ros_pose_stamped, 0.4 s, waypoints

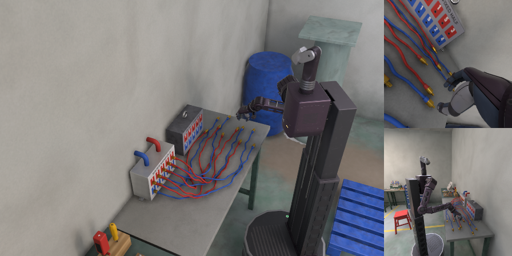R 218 -447 104, -10 -22 -97, 85 -53 3, 34, tips 12 16 104, 20 63 105, 5 63 105, -9 34 56, -18 33 50. Base. Camera 683 1366 1508, -6 -78 -62, -99 10 -3
pose: {position: {x: 0.2178, y: -0.4467, z: 0.1043}, orientation: {x: 0.870, y: 0.478, z: -0.097, w: 0.071}}
gripper: {position: 0.0343}
thumb: {thumb_x: 0.0121, thumb_y: 0.0159, thumb_z: 0.1041}
index: {index_x: 0.0200, index_y: 0.0627, index_z: 0.1053}
middle: {middle_x: 0.0050, middle_y: 0.0628, middle_z: 0.1055}
ring: {ring_x: -0.0086, ring_y: 0.0340, ring_z: 0.0556}
little: {little_x: -0.0182, little_y: 0.0329, little_z: 0.0498}
base: {forward: 0.0000, left: 0.0000, turn_left: 0.000}

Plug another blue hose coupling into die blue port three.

pose: {position: {x: 0.2181, y: -0.4465, z: 0.0996}, orientation: {x: 0.870, y: 0.479, z: -0.097, w: 0.072}}
gripper: {position: 0.0342}
thumb: {thumb_x: 0.0121, thumb_y: 0.0151, thumb_z: 0.1041}
index: {index_x: 0.0196, index_y: 0.0629, index_z: 0.1053}
middle: {middle_x: 0.0056, middle_y: 0.0628, middle_z: 0.1057}
ring: {ring_x: -0.0086, ring_y: 0.0343, ring_z: 0.0557}
little: {little_x: -0.0182, little_y: 0.0329, little_z: 0.0492}
base: {forward: 0.0000, left: 0.0001, turn_left: 0.000}
